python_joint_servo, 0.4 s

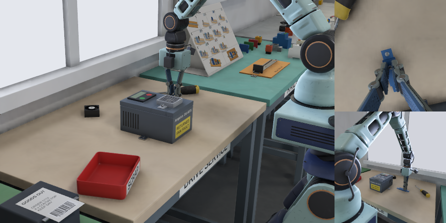R joints 3 39 -3 99 3 41 81, 538 -48 31, 0 0 -100, -100 -2 0, 9. Torso joints 380. Base. Camera -253 1296 593, 48 -80 -36, -85 -53 3
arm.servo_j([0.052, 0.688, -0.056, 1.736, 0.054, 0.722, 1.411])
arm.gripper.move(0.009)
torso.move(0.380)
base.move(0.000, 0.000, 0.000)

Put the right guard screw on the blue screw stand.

arm.servo_j([0.055, 0.684, -0.056, 1.743, 0.055, 0.717, 1.408])
arm.gripper.move(0.020)
